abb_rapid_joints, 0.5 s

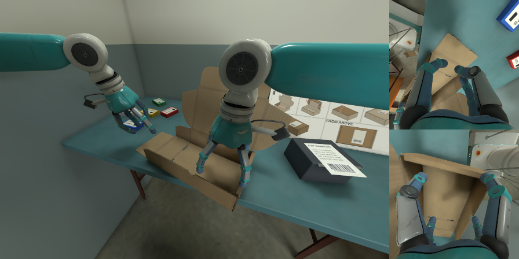R joints 66 9 -71 82 63 -88 -54, 392 41 873, 1 3 -100, -72 70 1, 120, tips 0 -67 123, 66 0 123, 0 67 123, -67 0 123. L joints 30 65 -40 113 65 -72 -62, 430 327 890, 23 -16 -96, 32 94 -8, 77, tips 0 10 123, 26 0 127, 0 -80 116, -24 0 127. Torso joints 506. Base. Head 21 35. Camera 159 31 1118, 77 29 -57, 35 -94 0
T_ROB_R: MoveAbsJ [65.5,9.3,-70.6,82.0,62.9,-88.2,-54.1], vmax, fine, tool0;
T_ROB_R: g_MoveTo 120.1;
T_ROB_R: Set_thumb [0.0,-67.0,122.9];
T_ROB_R: Set_index [66.4,0.0,123.1];
T_ROB_R: Set_middle [0.0,66.5,123.2];
T_ROB_R: Set_ring [-66.6,0.0,122.9];
T_ROB_L: MoveAbsJ [29.7,65.4,-40.3,112.8,64.8,-72.5,-62.3], vmax, fine, tool0;
T_ROB_L: g_MoveTo 77.0;
T_ROB_L: Set_thumb [0.0,10.2,123.3];
T_ROB_L: Set_index [25.8,0.0,126.6];
T_ROB_L: Set_middle [0.0,-80.2,116.1];
T_ROB_L: Set_ring [-24.3,0.0,126.6];
Set_torso [506.0];
Set_base [0.0,0.0,0.0];
Set_head [20.7,34.5];

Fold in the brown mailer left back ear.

T_ROB_R: MoveAbsJ [65.6,8.0,-70.1,79.2,62.5,-87.9,-52.1], vmax, fine, tool0;
T_ROB_R: g_MoveTo 119.6;
T_ROB_R: Set_thumb [0.0,-66.8,122.7];
T_ROB_R: Set_index [66.3,0.0,123.4];
T_ROB_R: Set_middle [0.0,66.2,122.6];
T_ROB_R: Set_ring [-67.0,0.0,122.8];
T_ROB_L: MoveAbsJ [29.7,65.4,-40.3,112.8,64.8,-72.4,-62.4], vmax, fine, tool0;
T_ROB_L: g_MoveTo 85.1;
T_ROB_L: Set_thumb [0.0,9.6,123.1];
T_ROB_L: Set_index [11.0,0.0,123.3];
T_ROB_L: Set_middle [0.0,-90.3,111.4];
T_ROB_L: Set_ring [-10.4,0.0,123.3];
Set_head [20.6,34.6];
